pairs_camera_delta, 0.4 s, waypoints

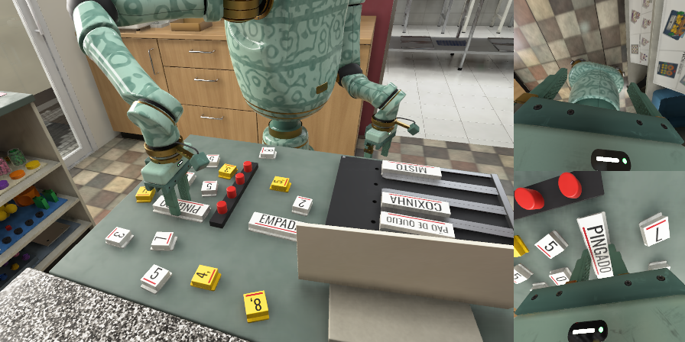R -162 68 658, 6 81 58, -33 56 -76, 33. L 383 -35 1002, 5 81 59, -70 45 -55, 110. Base. Camera 1312, -6 -81 -58

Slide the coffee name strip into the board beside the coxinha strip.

R: position x=+0 y=-11 z=-8 rotation rx=+0.2 ry=+0.2 rz=+0.4 grip=-10 | L: position x=+0 y=+0 z=+0 | base forward=+0 left=+0 turn_left=+0.0
